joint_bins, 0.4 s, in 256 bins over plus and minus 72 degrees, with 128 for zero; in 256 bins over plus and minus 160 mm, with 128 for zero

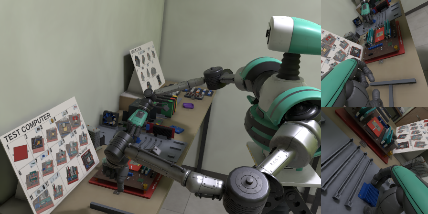R joints 66 61 -86 59 132 -55 -100, 527 -405 843, 17 -4 -98, 30 96 2, 48, tips 15 15 124, 24 78 125, 6 78 125, -10 40 66, -22 39 60. L joints 60 47 -54 81 98 -75 -56, 526 194 967, 0 0 -100, -18 98 0, 8, tips 18 -30 107, 18 -64 108, 7 -44 74, -10 -41 66, -22 -39 60. Torso joints 318. Base. Camera 434 1057 1565, -1 -94 -35, -99 -3 10

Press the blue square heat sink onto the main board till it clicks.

128 128 128 128 128 128 128 97 128 133 128 128 123 128 128 123 128 128 128 128 128 128 128 128 128 128 128 128 128 128 21 128 128 128 128 128 128 128 128 128 128 128 128 128 128 128 128 128 128 128
